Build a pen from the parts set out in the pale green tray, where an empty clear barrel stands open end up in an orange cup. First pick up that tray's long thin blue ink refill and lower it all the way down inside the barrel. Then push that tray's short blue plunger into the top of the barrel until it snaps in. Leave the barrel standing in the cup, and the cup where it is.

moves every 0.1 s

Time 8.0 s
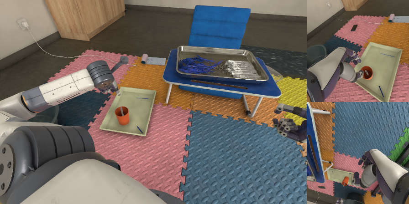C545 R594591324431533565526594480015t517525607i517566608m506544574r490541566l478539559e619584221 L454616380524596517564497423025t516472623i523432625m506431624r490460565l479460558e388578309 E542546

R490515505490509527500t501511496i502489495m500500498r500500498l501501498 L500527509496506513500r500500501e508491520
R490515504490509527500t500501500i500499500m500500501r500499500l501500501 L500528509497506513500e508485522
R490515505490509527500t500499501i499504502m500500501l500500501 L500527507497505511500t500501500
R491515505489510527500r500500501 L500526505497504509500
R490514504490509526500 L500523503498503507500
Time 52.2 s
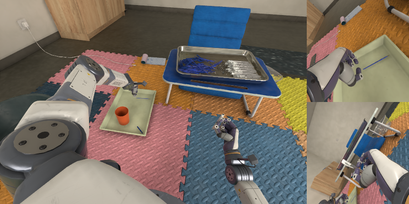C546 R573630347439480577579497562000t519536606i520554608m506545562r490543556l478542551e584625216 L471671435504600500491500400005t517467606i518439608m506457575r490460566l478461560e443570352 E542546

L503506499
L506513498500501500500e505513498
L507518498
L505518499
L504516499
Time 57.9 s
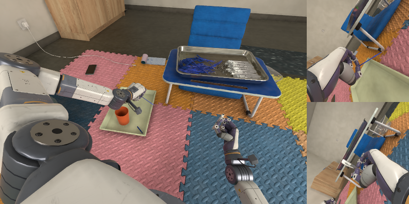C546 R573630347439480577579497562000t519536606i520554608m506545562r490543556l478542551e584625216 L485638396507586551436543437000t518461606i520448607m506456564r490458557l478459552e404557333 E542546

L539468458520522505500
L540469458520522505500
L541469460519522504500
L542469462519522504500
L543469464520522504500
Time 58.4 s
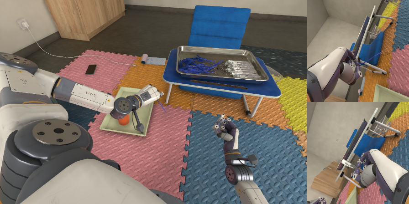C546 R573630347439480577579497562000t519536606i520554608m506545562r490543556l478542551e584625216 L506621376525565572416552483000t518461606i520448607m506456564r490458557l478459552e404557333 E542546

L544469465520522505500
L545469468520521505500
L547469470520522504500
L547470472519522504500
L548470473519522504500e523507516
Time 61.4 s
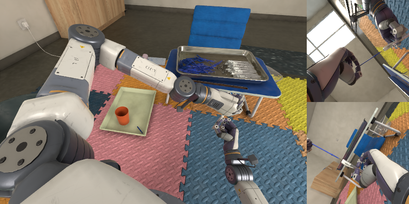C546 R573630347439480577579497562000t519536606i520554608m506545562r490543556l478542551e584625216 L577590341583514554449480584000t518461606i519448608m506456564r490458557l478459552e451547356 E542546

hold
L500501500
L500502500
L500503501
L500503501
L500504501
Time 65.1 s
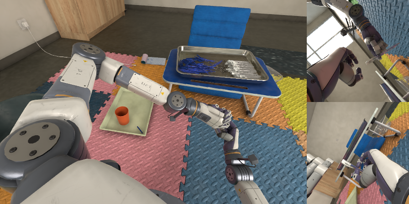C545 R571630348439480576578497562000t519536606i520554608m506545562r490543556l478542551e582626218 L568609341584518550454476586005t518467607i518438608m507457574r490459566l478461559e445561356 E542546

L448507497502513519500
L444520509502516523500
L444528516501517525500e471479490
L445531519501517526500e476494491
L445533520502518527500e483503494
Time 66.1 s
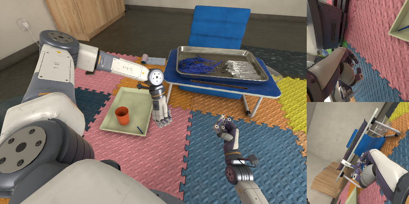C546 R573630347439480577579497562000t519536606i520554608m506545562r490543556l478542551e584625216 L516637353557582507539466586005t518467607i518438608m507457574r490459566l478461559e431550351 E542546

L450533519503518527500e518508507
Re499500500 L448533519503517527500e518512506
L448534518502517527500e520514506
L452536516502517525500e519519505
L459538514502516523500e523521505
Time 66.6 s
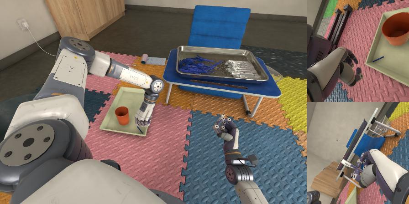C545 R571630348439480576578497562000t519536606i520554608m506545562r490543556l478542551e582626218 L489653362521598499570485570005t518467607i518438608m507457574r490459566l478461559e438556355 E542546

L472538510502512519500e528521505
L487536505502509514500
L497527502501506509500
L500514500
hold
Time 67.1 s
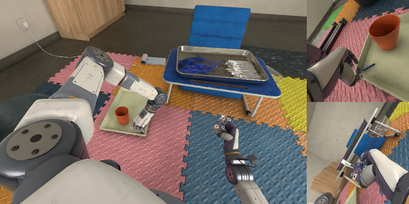C545 R571630348439480576578497562000t519536606i520554608m506545562r490543556l478542551e582626218 L481668364500600499581501558005t518467607i518438608m507457574r490459566l478461559e450565356 E542546

hold
hold
L497506505
L494512510501500500500
L490517513
L490518514
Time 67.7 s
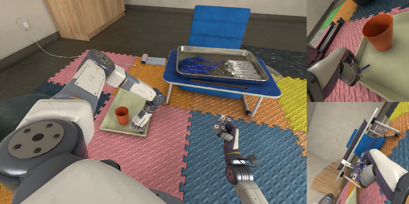C545 R571630348439480576578497562000t519536606i520554608m506545562r490543556l478542551e582626218 L478673368499600500581500558005t518467607i518438608m507457574r490459566l478461559e451567356 E542546

L491519513
L494518509
L497516505
L499514502
hold
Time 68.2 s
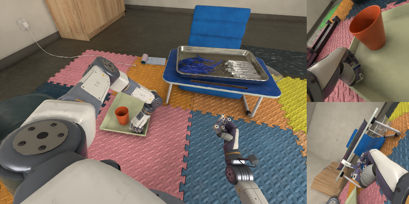C545 R571630348439480576578497562000t519536606i520554608m506545562r490543556l478542551e582626218 L476681372500600500581500558005t518467607i518438608m507457574r490459566l478461559e454573355 E542546

L500503500
L500500500500500499500
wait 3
L500501500
hold
hold
Lt500495500i500505500
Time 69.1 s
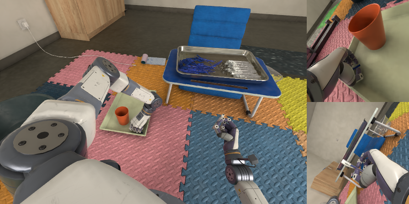C545 R571630348439480576578497562000t519536606i520554608m506545562r490543556l478542551e582626218 L476682372500600500581500558005t518467607i518439608m507457574r490459566l478461559e454574355 E542546

hold
hold
Li501505501
hold
L500501500t500499500i501505500
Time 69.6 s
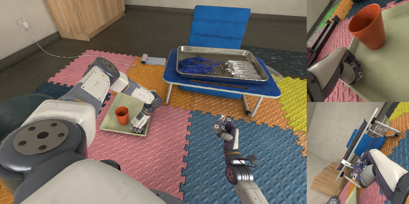C545 R571630348439480576578497562000t519536606i520554608m506545562r490543556l478542551e582626218 L476681372500600500581500558000t518463607i519446608m507457574r490459566l478461559e454574355 E542546

Lt500502499i500501499
Lt500499498i500502498m500500499r500500499l501500499
Lt500497497i500502498m500500497r500500497l501500497
Lt500496498i500503499
Lm500500497r500500497l501500497
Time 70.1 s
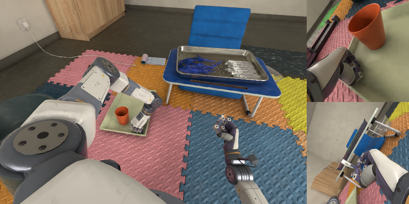C545 R571630348439480576578497562000t519536606i520554608m506545562r490543556l478542551e582626218 L476682372500600500581500558000t518463605i519447607m507457571r490459563l479461556e454574355 E542546

Lm500500497r500500497
Lm500500497l500499498
Lm500500497r500500497l500499498
L500500500
Rt503512494i501488491 L500499501t501497499m500500497r500499498l500499499
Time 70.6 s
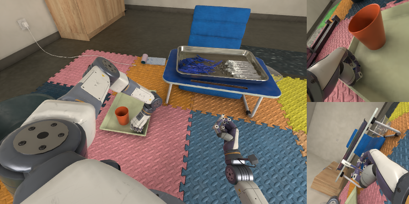C545 R571630348439480576578497562000t519536606i520554608m506545562r490543556l478542551e582626218 L476682372500600500581500558000t517463605i519447608m507456567r490459559l479460553e454574355 E542546

L498498504
L495499510
Ri502489492 L492500514m500499499r500499499l500499499
L491500516
L492500515
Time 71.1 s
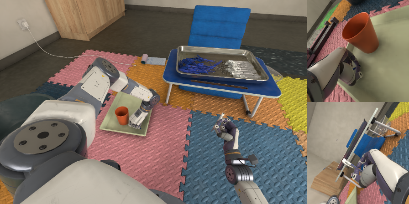C545 R571630348439480576578497562000t520536606i519553607m506545562r490543556l478542551e582626218 L473681378500600500581500558000t518463605i519447608m507455564r490458558l478459552e453574355 E542546

Ri502490494 L493500513
L496500508
L498501504
hold
hold
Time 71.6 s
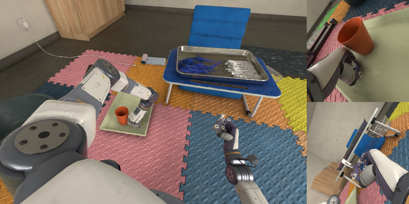C545 R571630348439480576578497562000t520536607i520554608m506545562r490543556l478542551e582626218 L472681380500600500581500558000t518463605i519447608m507455564r490458558l478458552e454575355 E542546

L500501500
Li501504498
hold
hold
hold
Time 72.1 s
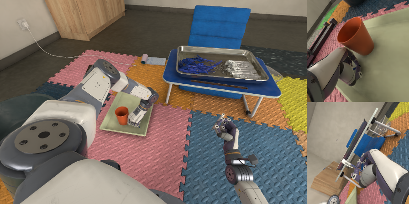C545 R571630348439480576578497562000t520536607i520554608m506545562r490543556l478542551e582626218 L472682380500600500581500558000t518463605i519447608m507455564r490458558l478458552e454575355 E542546

hold
hold
Lt500497500
Lt500499500i500502499
Lt500501500i500499500
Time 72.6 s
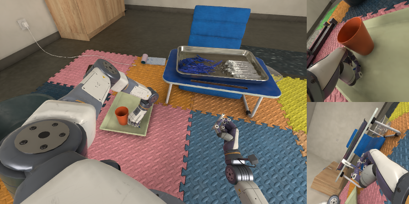C545 R571630348439480576578497562000t520536607i520554608m506545562r490543556l478542551e582626218 L472682380500600500581499558000t518463606i519447608m507455564r490458558l478458552e454575355 E542546

Lt500503500i500497500
Lt500505501i500495500
Lt500506501i499491500m500501503r500500502l500501502
Rt501512493i502489493 Lt500502500i498490500m500500506l500502504
Lm500501507r500503504l500500503
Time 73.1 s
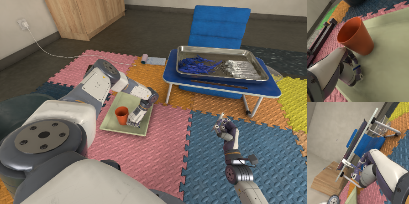C545 R571630348439480576578497562000t520536607i519554608m506545562r490543556l478542551e582626218 L472682380500600500581500558007t518468606i518437607m507456569r490458560l478460555e454575355 E542546

Li499498501m499500506r500502504l500500503
Li500501501l500500503
Li500502501m500500502r500500502l500500502
L502499498501500500500r500500502
L504497495501500501500i500502500m500500501r500500502l501500501
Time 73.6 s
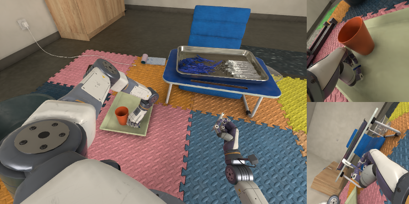C545 R571630348439480576578497562000t520536607i519554608m506545562r490543556l478542551e582626218 L472681380500600501581499558006t518468606i518437608m506457573r490460564l478460558e454575355 E542546

L506497492501501501500r500500502l501501502
L507498490501501501500
L506500491502500501500
L505500492
L504500495501500501500
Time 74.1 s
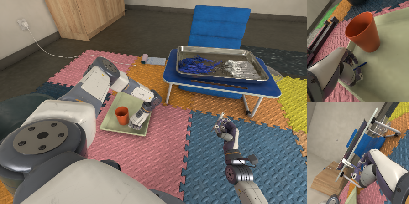C545 R571630348439480576578497562000t520536607i519554608m506545562r490543556l478542551e582626218 L475681376499600503582499558005t518468606i518438608m506457574r490460566l479461560e454573355 E542546

Rt500512492i502490493 L502500498500500501500
hold
hold
hold
hold
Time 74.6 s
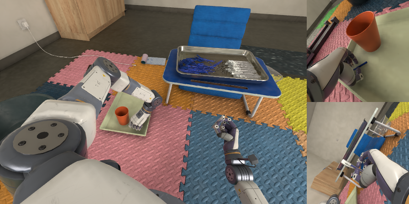C545 R571630348439480576578497562000t519536606i521554608m506545562r490543556l478542551e582626218 L475681375498600503582500558005t518468606i518438608m506457574r490460566l479461560e455574355 E542546

hold
hold
hold
hold
hold
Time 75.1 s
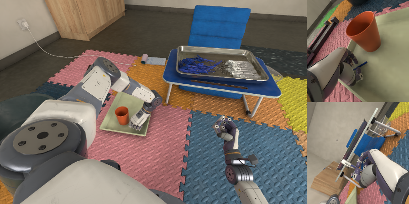C545 R571630348439480576578497562000t519536606i521554608m506545562r490543556l478542551e582626218 L475681375498600503582500558005t518468606i518438608m506457574r490460566l479461560e455574355 E542546

hold
hold
hold
hold
hold
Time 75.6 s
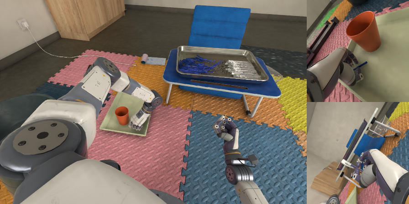C545 R571630348439480576578497562000t519536606i521554608m506545562r490543556l478542551e582626218 L475681375498600503582500558005t518468606i518438608m506457574r490460566l479461560e455574355 E542546

hold
hold
hold
hold
hold
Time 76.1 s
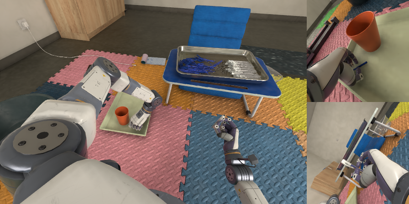C545 R571630348439480576578497562000t519536606i521554608m506545562r490543556l478542551e582626218 L475681375498600503582500558005t518468606i518438608m506457574r490460566l479461560e455574355 E542546

hold
hold
hold
hold
L500502500
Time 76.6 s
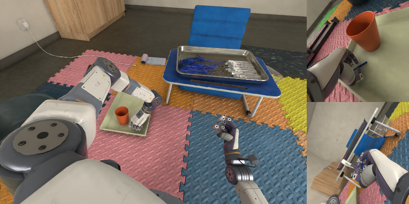C545 R571630348439480576578497562000t519536606i521554608m506545562r490543556l478542551e582626218 L475681375498600503582500558005t518468606i518438608m506457574r490460566l479461560e455574355 E542546

L500503500
L500503500
hold
hold
Rt501511494i500488492 Li500499500
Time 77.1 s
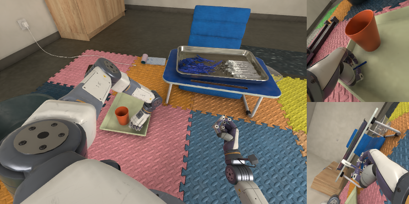C545 R571630348439480576578497562000t519536606i521554608m506545562r490543556l478542551e582626218 L475682376498600503582500558005t518468606i518438608m506457574r490460566l479461560e455574355 E542546

hold
hold
hold
L500501500
Li500501500
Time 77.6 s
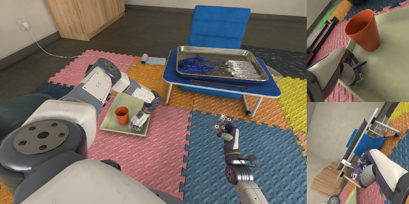C545 R571630348439480576578497562000t519536606i520554608m506545562r490543556l478542551e582626218 L475682376498600503582500558006t518468606i518437608m506457574r490460566l479461560e455574355 E542546

hold
hold
hold
hold
hold
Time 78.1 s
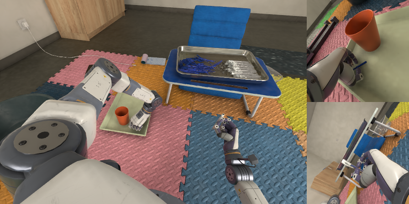C545 R571630348439480576578497562000t519536606i520554608m506545562r490543556l478542551e582626218 L475682376498600503582500558006t518468606i518438608m506457574r490460566l479461560e455574355 E542546

Lt500497500i500503500
Lt500495500i501505500
hold
Li501504500
Li500504500
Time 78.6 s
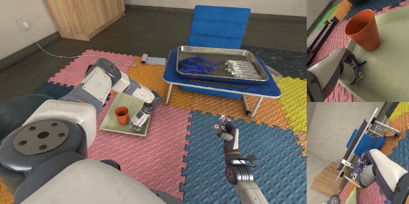C545 R571630348439480576578497562000t519536606i520554608m506545562r490543556l478542551e582626218 L475682376498600503582500558000t518463606i519444607m506457574r490460566l479461560e455574355 E542546

Lt500499500i500504500
Lt500498500i500504500
Lt500501500i500501500
Lt500499498i500502498m500500498r500499498l500500498
Lt500498498m500500497r500500497
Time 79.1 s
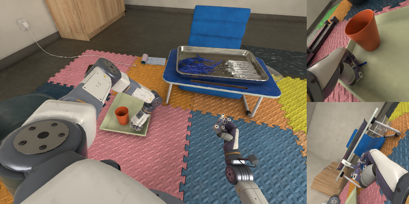C545 R571630348439480576578497562000t519536606i520554608m506545562r490543556l478542551e582626218 L475682376498600503582500558000t518463606i519446607m506457573r490460566l479461559e455574355 E542546

L500501500t501496498i501503499m500500497r500500497l501500497
L500501500m500500497r500500497
Lm500500497r500500497l501500498
L500502500t500497499i500503499m500500497r500500497l500500498
Lm500500497r500500497l500500498
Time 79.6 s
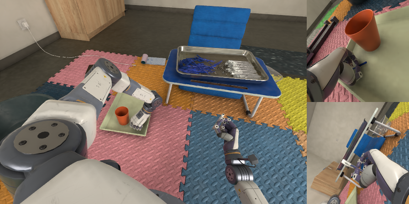C545 R571630348439480576578497562000t519536606i520554608m506545562r490543556l478542551e582626218 L475682376498600503582500558000t518462605i519446607m506456568r490460560l479460555e455575355 E542546

Lm500500497l500500498
hold
Lm500499498r499499499l500499499
hold
hold
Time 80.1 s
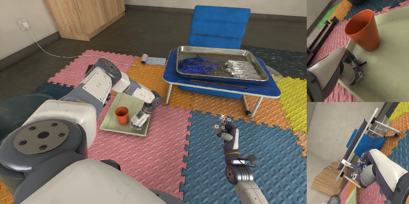C545 R571630348439480576578497562000t519536606i520554608m506545562r490543556l478542551e582626218 L475682376498600503582500558000t518462605i519446607m506455564r490460558l478459553e455575355 E542546

L500497500r500498499l500499499
L500493499
L500488499
L500486500
L500487501
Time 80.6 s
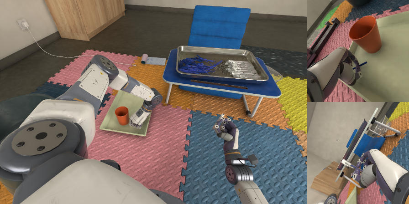C545 R571630348439480576578497562000t519536606i520554608m506545562r490543556l478542551e582626218 L475677376498600503582500558000t518462605i519446608m506455564r490458557l478459552e453572355 E542546

L499489500
L499493500
hold
hold
L509485498499496494500i501504498
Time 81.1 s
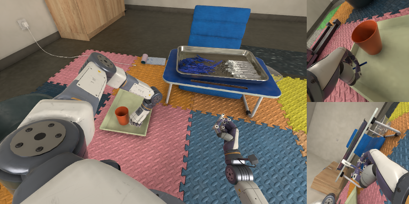C545 R571630348439480576578497562000t519536606i520554608m506545562r490543556l478542551e582626218 L475674375498600503581500558000t518462605i519446608m506455564r490458557l478459552e451570356 E542546

L518470495498492489500
L529462491497489484500
L536465486497488482500
L540466484497487481500
L542466483497486481500
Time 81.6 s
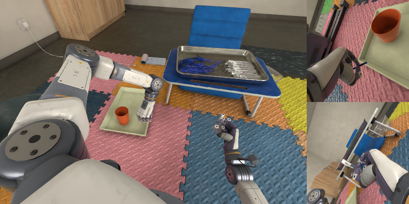C545 R571630348439480576578497562000t519536606i520554608m506545562r490543556l478542551e582626218 L491658370524597501567483572000t518462606i519447608m506455564r490458557l478459552e440562355 E542546

L543467483497486480500
L543467483497486480500e482491495
L542468483496486479500e483492495
L542468483496485478500
L543468482496484477500
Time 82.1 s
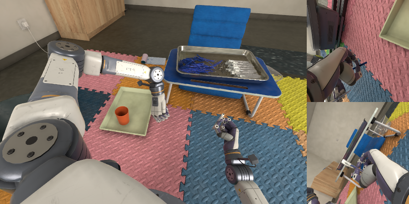C545 R571630348439480576578497562000t519536606i520554608m506545562r490543556l478542551e582626218 L516639361558581508534467588000t518462606i519447608m506455564r490458557l478459552e431558352 E542546

L543468482497484477500
L543469482497485477500
L543469482496485477500
L544469482496485478500
L544469482497485479500
